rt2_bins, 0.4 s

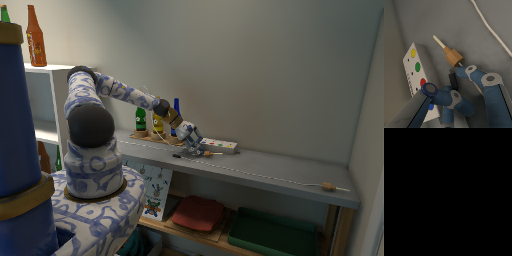R 569 -122 27, 22 -69 -69, -20 66 -72, 36, tips 0 28 102, 21 12 147, -21 12 146. Base. Camera -408 -462 424, 89 36 -28, 38 -92 2

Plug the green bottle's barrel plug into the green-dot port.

0 120 140 128 128 128 128 191 128 128 128 128 128 128 128 128 128 128 128 128
